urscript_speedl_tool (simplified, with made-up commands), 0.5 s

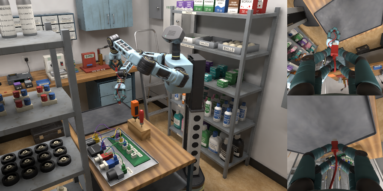R -207 761 1640, -9 82 -57, 99 -1 -16, 10, tips 18 -13 130, 19 12 131, -19 5 130, -19 -4 130. L -208 480 1599, -3 94 35, -100 0 -9, 10, tips 18 12 129, 19 -14 130, -19 -5 131, -19 4 131. Base. Camera 884, -1 40 91, 100 2 0

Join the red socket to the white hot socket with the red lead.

right: speedl(in_tool([-0.098, -0.044, -0.116, -0.16, 0.03, -0.25]), a=5)
right: rq_move(255)
right: set_thumb([0.000, 0.000, 0.000])
right: set_index([0.000, 0.000, 0.000])
right: set_middle([0.000, 0.000, 0.000])
right: set_ring([0.000, 0.000, 0.000])
left: speedl(in_tool([0.104, 0.020, 0.010, 0.00, -0.09, -0.03]), a=5)
left: rq_move(255)
left: set_thumb([0.000, 0.000, 0.000])
left: set_index([0.000, 0.000, 0.000])
left: set_middle([0.000, 0.000, 0.000])
left: set_ring([0.000, 0.000, 0.000])
set_base([0.000, 0.000, 0.000])
